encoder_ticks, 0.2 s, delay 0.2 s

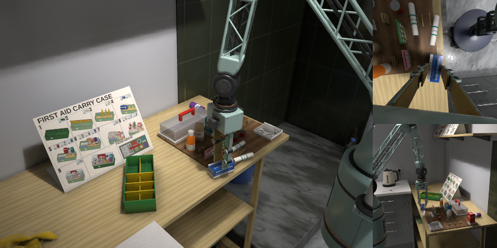R joints -26 37 136 -1 8 -49, 508 233 68, 0 0 -100, -97 24 0, 44. Torso joints 165. Camera -123 1015 847, 62 -58 -52, -69 -73 0
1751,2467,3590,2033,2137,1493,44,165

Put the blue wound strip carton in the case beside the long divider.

1747,2437,3574,2037,2182,1476,42,165
